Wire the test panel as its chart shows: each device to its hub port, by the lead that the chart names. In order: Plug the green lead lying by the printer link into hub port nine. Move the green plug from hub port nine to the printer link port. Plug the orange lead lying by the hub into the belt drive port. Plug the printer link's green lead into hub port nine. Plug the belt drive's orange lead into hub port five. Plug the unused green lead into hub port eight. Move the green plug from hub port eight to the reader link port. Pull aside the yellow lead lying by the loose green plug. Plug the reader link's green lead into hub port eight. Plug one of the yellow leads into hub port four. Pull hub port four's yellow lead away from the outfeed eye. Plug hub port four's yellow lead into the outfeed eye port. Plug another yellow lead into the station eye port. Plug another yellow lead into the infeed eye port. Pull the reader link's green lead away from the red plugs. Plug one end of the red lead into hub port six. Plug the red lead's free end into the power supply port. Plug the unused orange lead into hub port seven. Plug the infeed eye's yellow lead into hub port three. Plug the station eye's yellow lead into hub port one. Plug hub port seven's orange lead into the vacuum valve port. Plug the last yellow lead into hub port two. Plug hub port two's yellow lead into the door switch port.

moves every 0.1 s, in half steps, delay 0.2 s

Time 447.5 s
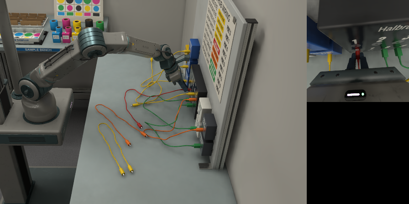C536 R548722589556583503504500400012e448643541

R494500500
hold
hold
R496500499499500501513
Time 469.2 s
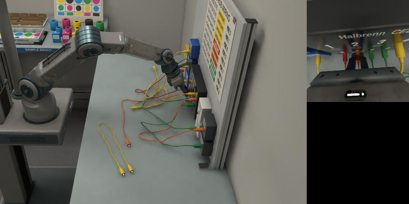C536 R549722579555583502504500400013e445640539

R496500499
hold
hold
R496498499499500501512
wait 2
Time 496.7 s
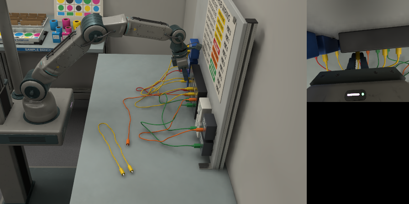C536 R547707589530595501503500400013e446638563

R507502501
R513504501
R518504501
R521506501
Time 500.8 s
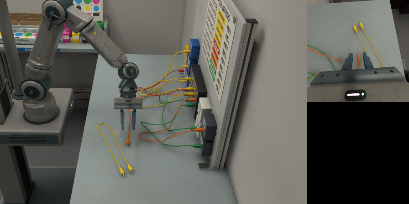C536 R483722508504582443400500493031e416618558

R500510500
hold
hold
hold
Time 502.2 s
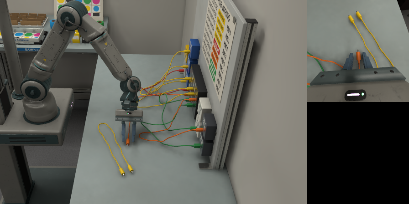C536 R484737508501581442400500498028e427624559

hold
R500500500
hold
R500490500
R500478500500498500500
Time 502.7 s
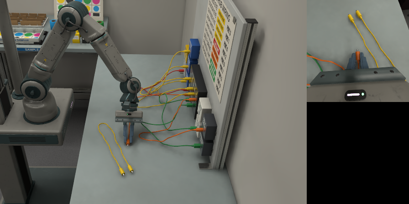C536 R484737508501581442400500498013e428624559

R500454500500494500500
R501434501500492500500
R509408503500484500500
R520392505501472501500
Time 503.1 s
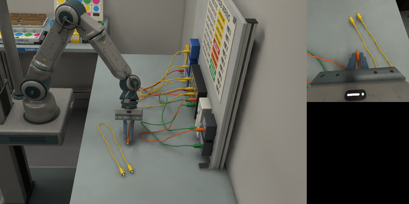C536 R484733508502581442400500496013e424622559

R540392510501454501500
R557408516501440501500
R571434521500430500500
R577458521500428500500
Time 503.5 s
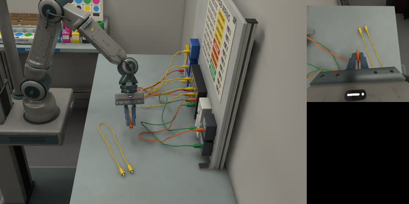C536 R487713509513582444403500477013e409616558

R580478521501428501500
R581490522501426501500
R584498522503426500500
R588502523503426500500
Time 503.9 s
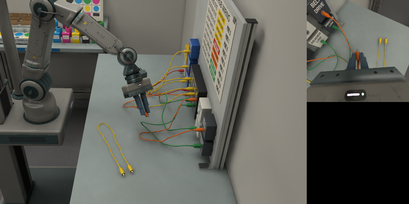C536 R503702514538582456425499434013e405614556

R597508523503428500500
R602512523501430499500
R598514519501440499500e560544411
R589516513501452499500
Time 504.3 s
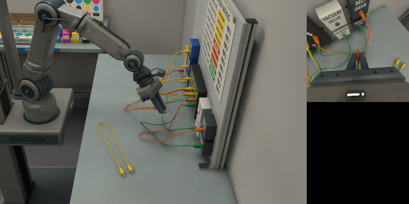C536 R520702518553582481467499405013e412617548

R572518508503470500500
R554518507503484500500
R536512506500492500500
R520506502
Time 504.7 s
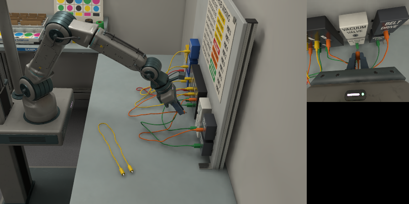C536 R539705521557582500501500400013e424626533

R508502500
R504502498
hold
hold
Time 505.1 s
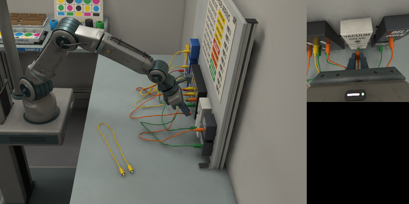C536 R544706522557582502505500400013e428630531

hold
R508494500501498499500
R516490498503498497500
R521490498
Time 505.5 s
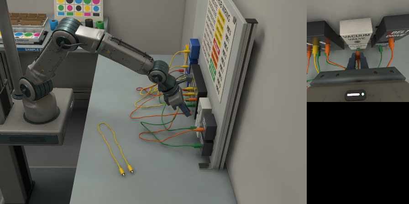C536 R544707522557582502504500400013e428630531

R520492500
R518496501
R513500498
R510500498
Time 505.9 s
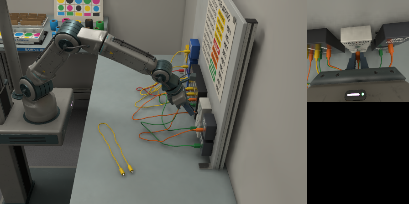C536 R548705522558582504505501400013e431632530

R510500501
R513500501
R514500500
R513500501500500497500
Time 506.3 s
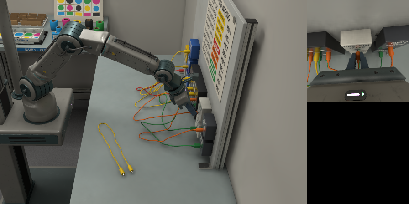C536 R550705522558582504505501400013e432633530

hold
hold
R517502502
R521502504
R524502504
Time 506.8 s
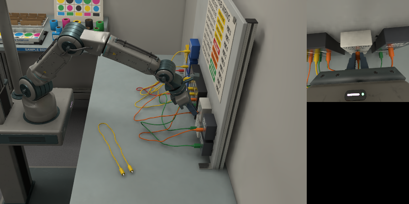C536 R551705522557582504505501400013e433634530

R520502502
hold
R517502502
R509502503
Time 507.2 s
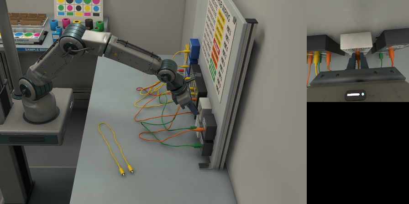C536 R552705522557582504505501400013e435635530

R497500503
R496500502
hold
hold
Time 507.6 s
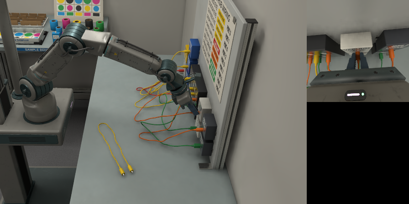C536 R552705522558582503505501400013e434634530

R496498502501498501512
hold
R499500499500500500500
hold
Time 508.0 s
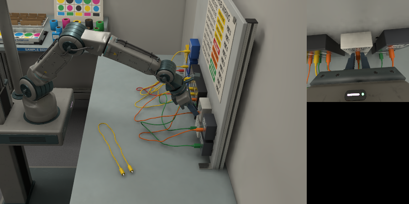C536 R552705522558581504505501400025e433634530

R496496502
R489486500
R474472498
R456458494500502500500
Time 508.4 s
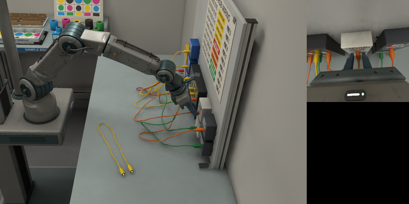C536 R551705522558581504505501400025e433633530

R433454480500510500500
R411462460500524500500
R399486434500540500503
R396512415501554501500
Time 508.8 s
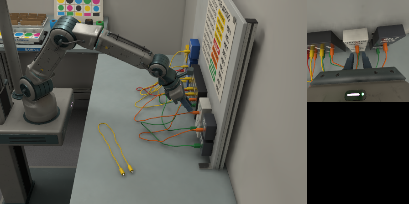C536 R543697520559581502503501400025e425627532

R396532403500562503500
R399538401500564503500
R399538401499562501500
R399538401499562501500
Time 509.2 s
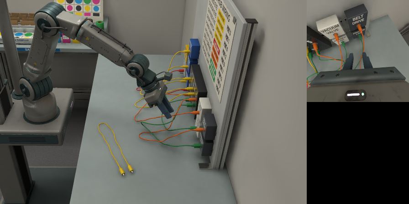C536 R522698504556581483469501405028e412619540

R402544403499562501503
R407550409499562501500
R423564424499554501500
R443576443500542503500
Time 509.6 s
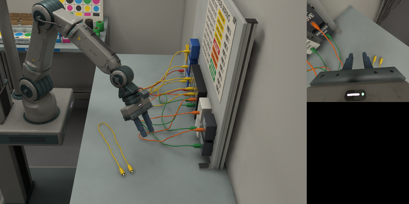C536 R502706484543582461431501427031e409617545

R465576467500530503500
R483566483499518501500e550522500
R494548494497510500500
R497532497
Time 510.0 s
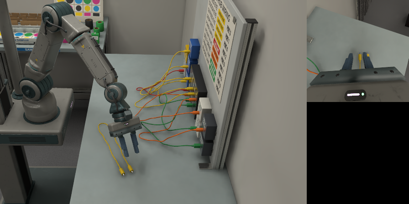C536 R489721472528582451412501452031e418620545

R500518500500502500500
hold
hold
hold
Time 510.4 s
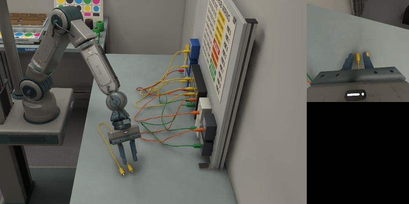C536 R488728471526582449410501456031e424623546

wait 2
R501512501499500501497
R503524503499502501495
R504532504
R503530503
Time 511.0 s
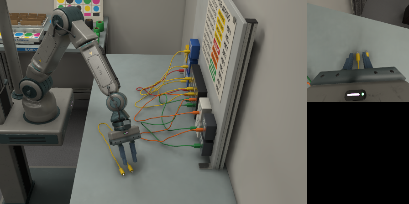C536 R488730471525582448410500456026e425623546

R500524503
R500520503
R500512500
R499506499500500500474
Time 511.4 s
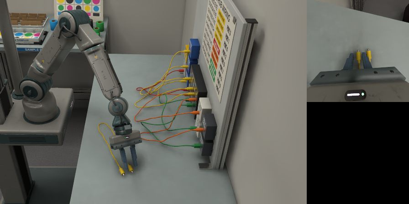C536 R489735472525582448410500457026e430626548

hold
hold
hold
hold
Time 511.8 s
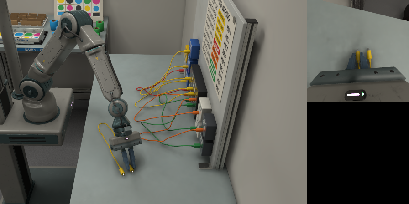C536 R489737472525582448410500457012e432627548

R500492500
R500478500
R500456500500498500500
R500436500500496500500
R502414504500492500500
R504396510501490501500
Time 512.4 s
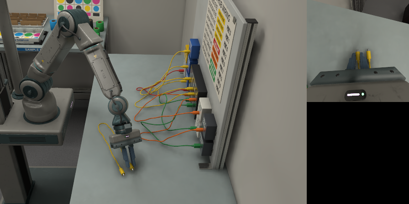C536 R489732472525582448410500456012e428625547

R509388522504486501500
R515390539506482503500
R524404565509476505500
R535422588512470508500
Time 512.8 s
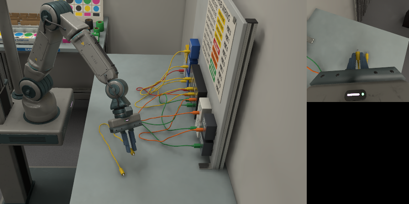C536 R490713474528582451413500450012e413618547

R539452607513466510500
R544478619513464510500
R545496626512464511500
R547504628510464510500
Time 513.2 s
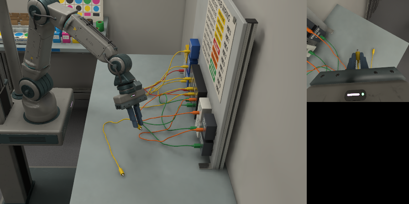C536 R495696490532587462425500434012e404614550

R547508628507464507500
R547510628504464504500
R545510629501464501500
R545510626500464497500
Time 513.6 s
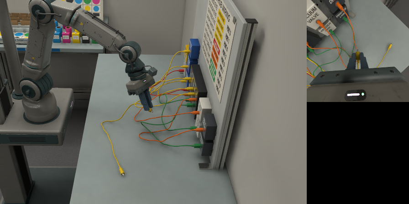C536 R505696516534591476444500417012e405614553

R545508626497464492500
R545508626495464487500
R548508626497466486500
R550510622498466484500
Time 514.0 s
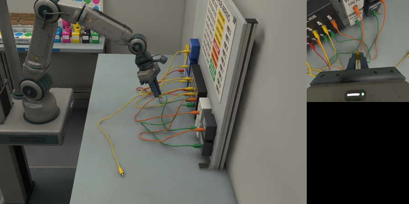C536 R514698542540590485466500406012e408615556

R555516610498468484500
R562522595500470486500
R567528572500476489500
R566530547501482493500e562530496
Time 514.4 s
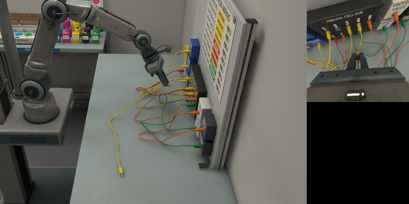C536 R524700567552585494490499401012e413617560

R556528526501488496500e555528492
R546522510e544524492
R530514504e528516497
R517508500500498500500e516510498
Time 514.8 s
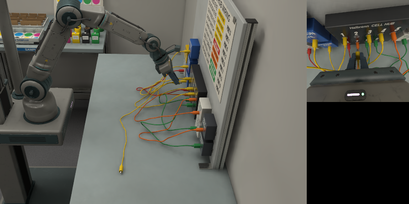C536 R537706578556583502503500400012e425622560

R507504498e506504500
R504502498e503502500
hold
hold
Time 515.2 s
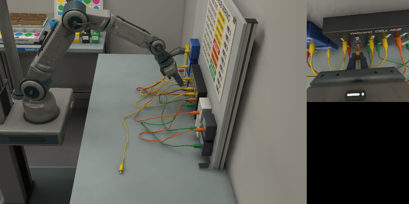C536 R541708579557582503505500400012e429625560

hold
R507494498
R514488497
R520488497
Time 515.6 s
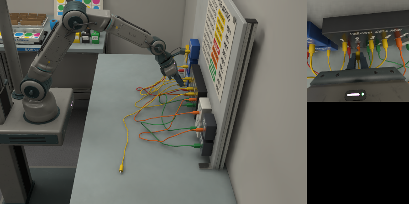C536 R541708579557582503505500400012e430625560

R521490498
R517494500
R511498500
R508500500
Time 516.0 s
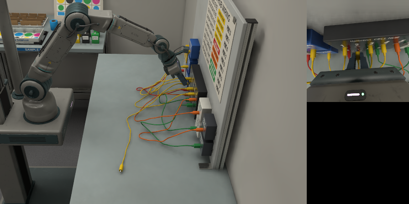C536 R545706578557582503505500400012e432626560

R510500501
R513500501
R513500501
R513500501
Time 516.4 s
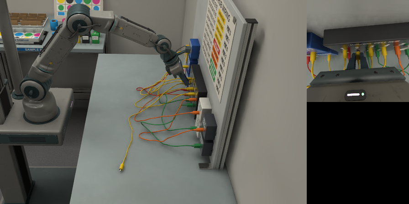C536 R547706578556583503505500400012e433627560

hold
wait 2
R514502500
R521502501
R523502502
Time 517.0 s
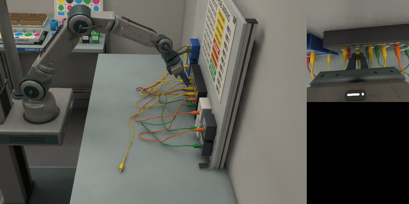C536 R548706578556583503505500400012e435628560

R521502501
hold
R516502501
R506500500
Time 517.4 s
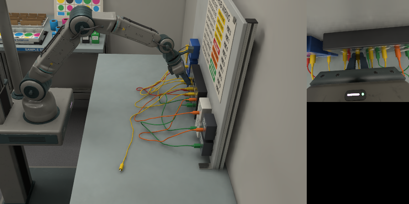C536 R549706578555583503505500400012e436629560

R497500500
R494498500
hold
hold
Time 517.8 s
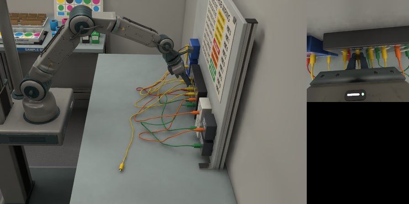C536 R549706578556583503505500400012e435629560

R496498499500500500513
hold
hold
hold
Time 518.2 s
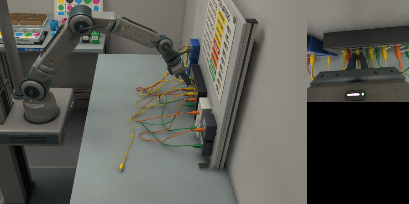C536 R549706578557582503505500400024e435628560

R499500501
R493494502
R484484499
R469466495
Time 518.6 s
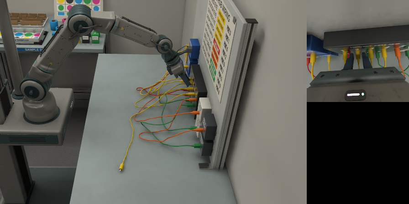C536 R548706578557582503505500400025e434628560

R453452491500504500500
R436450469500514500500
R425460442500524500500
R424484411500538500500
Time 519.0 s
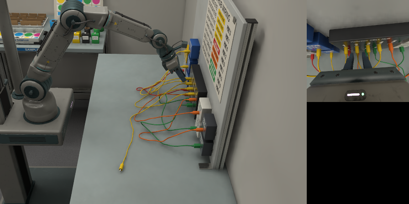C536 R541699577557582502503500400025e428624559

R430504394500548500500
R436518384500552500500
R436518381500552500503
R435518380499552501500
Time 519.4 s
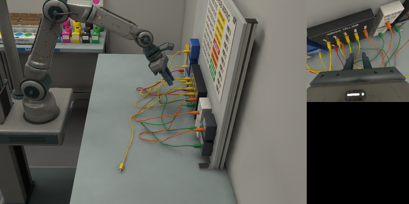C536 R526696559556582487476501403025e413617560

R435520383499554501500
R436520381499554501500
R436520381500554500500
R435518380500552500500
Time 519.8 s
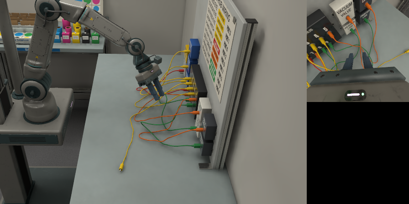C536 R513700535547582468442501418028e407615560

R435518383497552500500
R435518383497552500500
R436520384499554501500e518508478
R435520383500554500500e525510474
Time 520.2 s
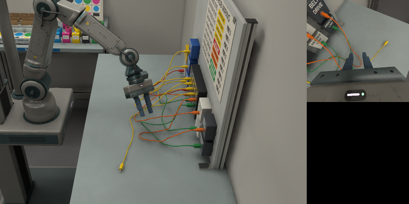C536 R500704510532582452417501445028e407614558

R438520383500552500500
R441530391499550501500
R445544401499548501500
R457560423499542501500
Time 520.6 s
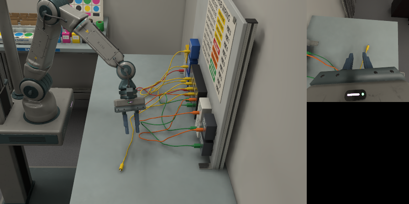C536 R488708486513582444402501479028e411616554

R471568450499534499500
R487566473499524499500
R494554489500514500500
R500536497500508500500
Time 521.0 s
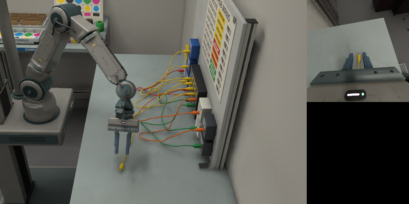C536 R480721472496582443400501507028e423622549

R500522500
R500510500
hold
hold
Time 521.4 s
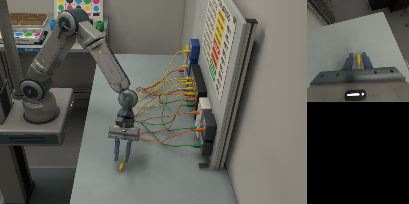C536 R480728471493582443401501512028e430626548

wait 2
R500512506500504500500
R500526508499506501500
R502534510499506501500
R502534507
